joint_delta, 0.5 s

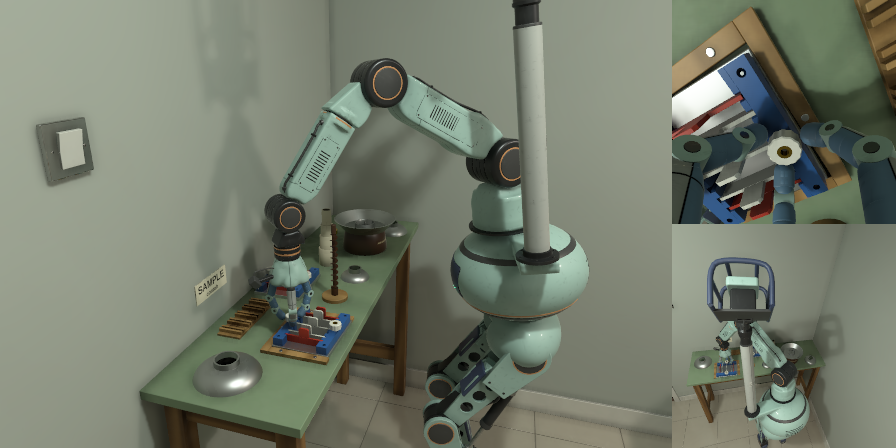R joints -31 45 93 -7 36 106, 436 285 44, -1 0 -100, 36 -93 0, 32, tips 0 -24 146, 21 12 147, -21 12 147. Torso joints 265. Base. Camera 126 1280 634, 19 -92 -33, -98 -19 -2

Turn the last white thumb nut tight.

R493446517504536501534t500480500i516510500m483510500 B500500500
